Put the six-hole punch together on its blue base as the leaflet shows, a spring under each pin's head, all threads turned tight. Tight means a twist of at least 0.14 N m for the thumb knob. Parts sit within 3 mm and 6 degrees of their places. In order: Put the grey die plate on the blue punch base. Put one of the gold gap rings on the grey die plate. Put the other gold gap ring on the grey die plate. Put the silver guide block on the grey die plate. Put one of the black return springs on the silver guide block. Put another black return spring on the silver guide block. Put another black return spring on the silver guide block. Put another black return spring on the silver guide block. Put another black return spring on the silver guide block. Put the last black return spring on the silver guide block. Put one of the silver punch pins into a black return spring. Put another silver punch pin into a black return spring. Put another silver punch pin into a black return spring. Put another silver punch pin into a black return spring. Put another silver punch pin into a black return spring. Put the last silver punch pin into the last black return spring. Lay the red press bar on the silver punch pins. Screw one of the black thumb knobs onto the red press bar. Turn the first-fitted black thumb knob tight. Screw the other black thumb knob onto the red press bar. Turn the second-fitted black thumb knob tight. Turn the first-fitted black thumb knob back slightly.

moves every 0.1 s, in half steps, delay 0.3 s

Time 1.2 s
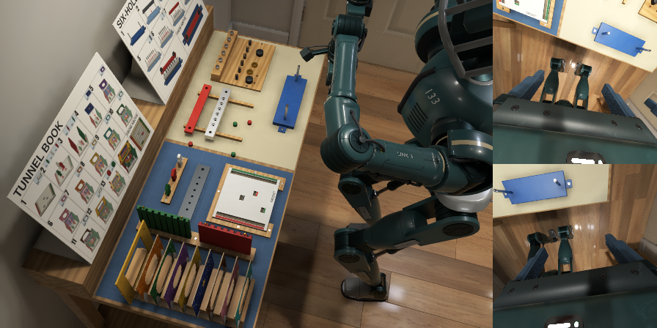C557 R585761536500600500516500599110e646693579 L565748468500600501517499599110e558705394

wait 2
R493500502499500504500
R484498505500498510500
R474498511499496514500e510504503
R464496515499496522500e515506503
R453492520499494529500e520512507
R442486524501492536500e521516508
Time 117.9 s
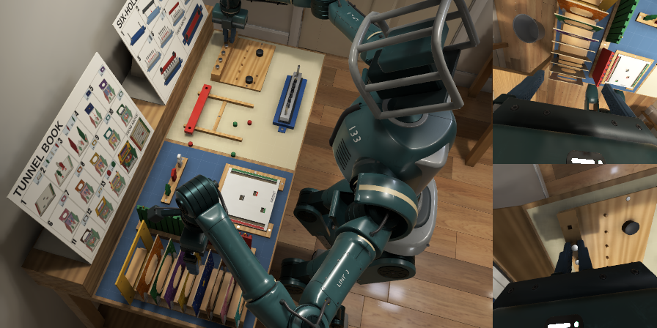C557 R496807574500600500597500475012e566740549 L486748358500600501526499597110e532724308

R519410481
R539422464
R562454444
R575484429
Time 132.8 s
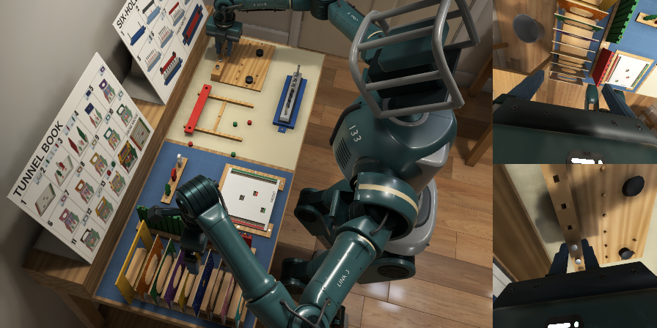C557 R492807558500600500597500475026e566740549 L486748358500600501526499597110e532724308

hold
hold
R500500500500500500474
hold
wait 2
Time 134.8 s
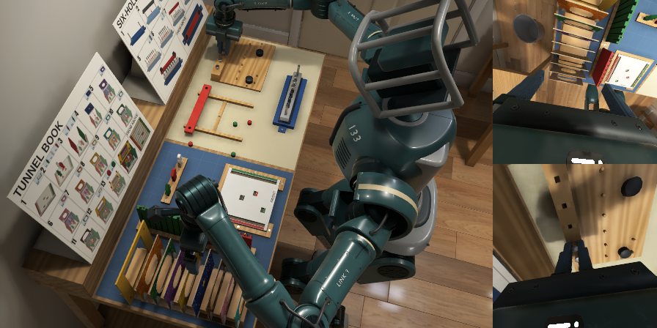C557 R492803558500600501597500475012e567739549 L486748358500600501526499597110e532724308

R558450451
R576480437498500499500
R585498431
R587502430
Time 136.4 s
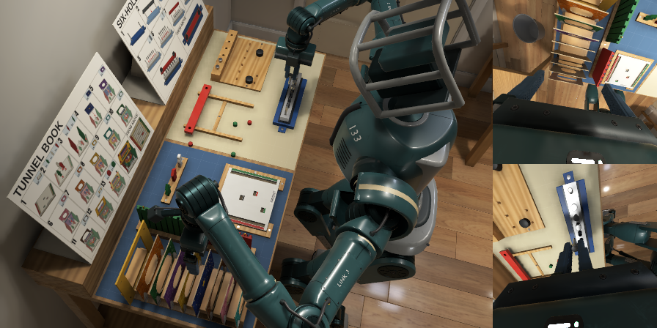C557 R546787514499600500597501475012e606734559 L486748358500600501526499597110e532724308

hold
hold
hold
hold
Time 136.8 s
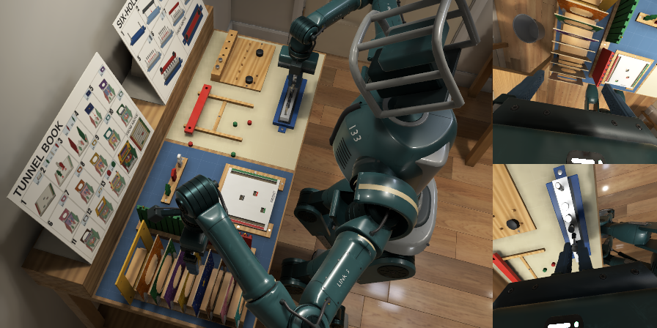C557 R548792512500600500597500475012e607735559 L486748358500600501526499597110e532724308

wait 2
R499502502
R499504502
R500506500
R500510500
R500512500
R500514500
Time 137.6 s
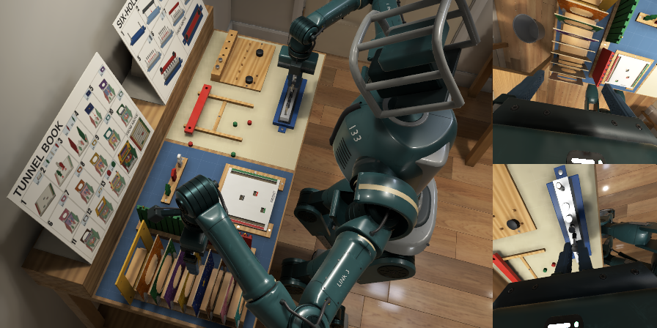C557 R547792513499600500597501475012e607735559 L486748358500600501526499597110e532724308

R500518500
R500524500
R500524500
R499522502
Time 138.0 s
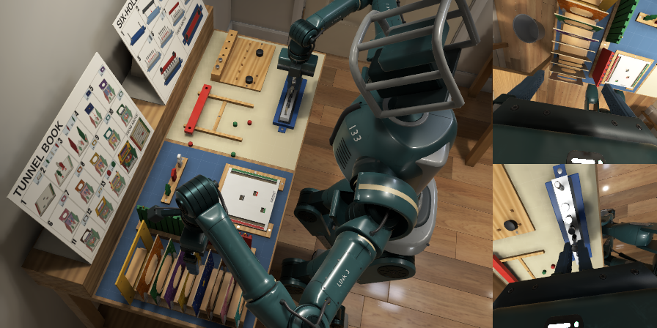C557 R547795513499600500597501475012e607735560 L486748358500600501526499597110e532724308

R497516500
R497512500
R497508500
hold
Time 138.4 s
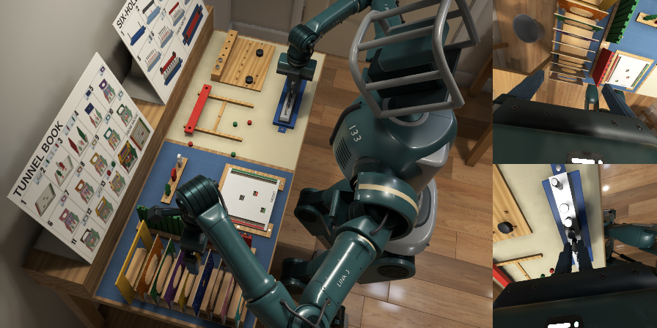C557 R547800513499600500597500475012e606736559 L486748358500600501526499597110e532724308

R499502502
hold
hold
hold
R500500500500500500514
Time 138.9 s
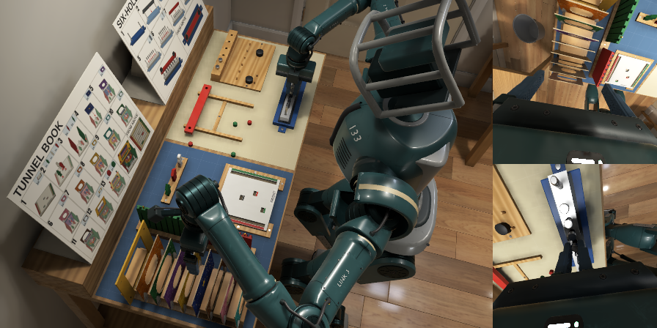C557 R547801513500600499597500475012e606737559 L486748358500600501526499597110e532724308

hold
hold
hold
R500490500
R499472502
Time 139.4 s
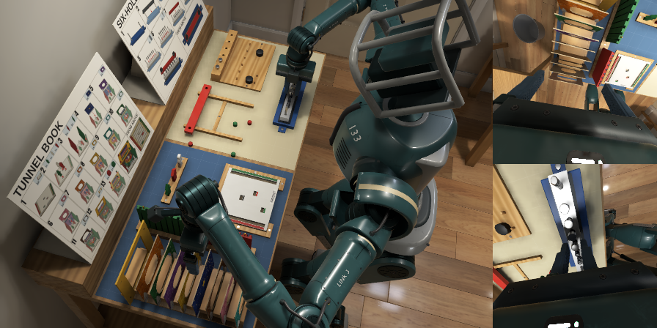C557 R547801513500600499597500475026e606737559 L486748358500600501526499597110e532724308

R484458508
R461452523
R435462541
R418480554e453492500
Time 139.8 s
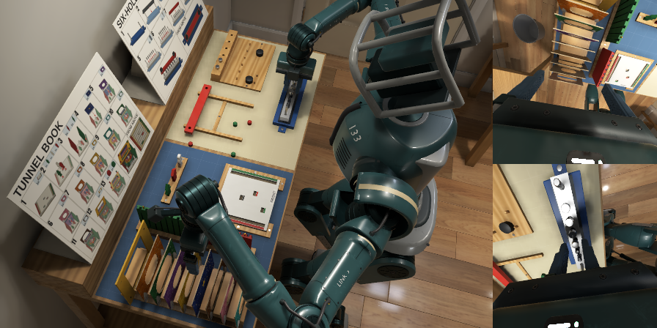C557 R547797513500600499597500475026e606736560 L486748358500600501526499597110e532724308

R409494560e444494498
R405500562e440496493
R405502562e437500491
R405500562e435500487
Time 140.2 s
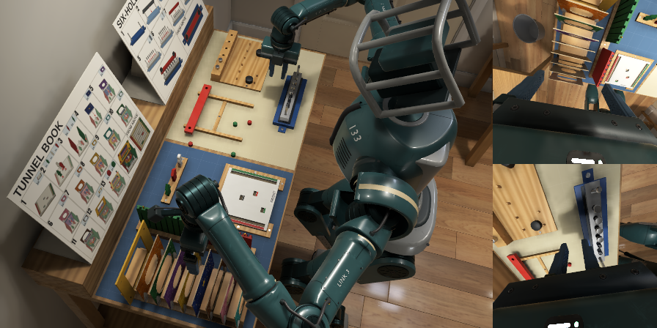C557 R530791524500600499597500475026e597734559 L486747358500600501526499597110e532724308

R405500562e433500483
R405502562e428500479
R405508562e425502474
R408516561e423504466
